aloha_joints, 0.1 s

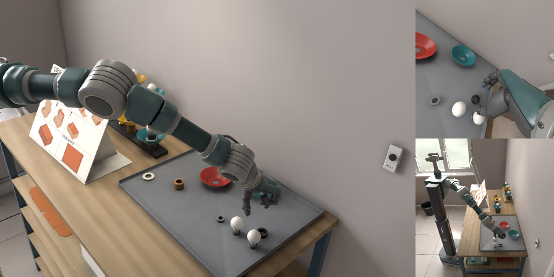R joints 74 145 -146 52 14 32 111, -325 -709 102, 1 0 -100, 12 -99 0, 45, tips 15 17 125, 24 77 125, 6 77 126, -10 40 66, -21 39 60. Torso joints 790. Base. Camera -925 -180 787, 73 -45 -52, -50 -86 3
[1.296, 2.526, -2.547, 0.915, 0.241, 0.554, 1.930, 0.47, 0.015, 0.017, 0.125, 0.024, 0.077, 0.125, 0.006, 0.077, 0.126, -0.010, 0.040, 0.066, -0.021, 0.039, 0.060, 0.790, 0.000, 0.000, 0.000]

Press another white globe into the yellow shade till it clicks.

[1.295, 2.525, -2.547, 0.918, 0.241, 0.552, 1.931, 0.47, 0.015, 0.017, 0.125, 0.024, 0.076, 0.125, 0.006, 0.077, 0.125, -0.010, 0.040, 0.065, -0.021, 0.040, 0.059, 0.790, 0.000, 0.001, -0.051]
